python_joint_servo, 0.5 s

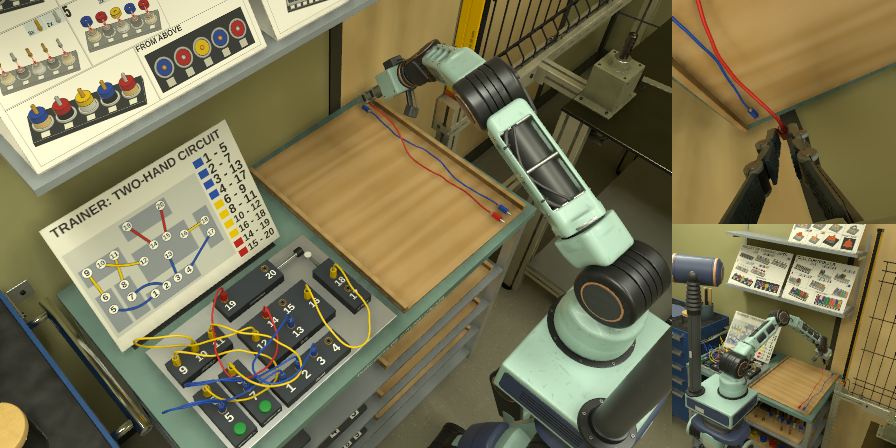R joints 4 61 -32 73 83 33 -68, 774 -236 123, 64 -1 -77, 14 99 10, 13. Torso joints 388. Base. Camera -25 697 1208, 42 -44 -80, -71 -71 1
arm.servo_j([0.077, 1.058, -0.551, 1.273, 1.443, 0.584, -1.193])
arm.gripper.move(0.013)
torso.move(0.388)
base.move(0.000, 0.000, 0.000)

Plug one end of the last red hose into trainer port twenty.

arm.servo_j([-0.191, 0.865, -0.808, 1.446, 1.106, 0.897, -0.436])
arm.gripper.move(0.000)
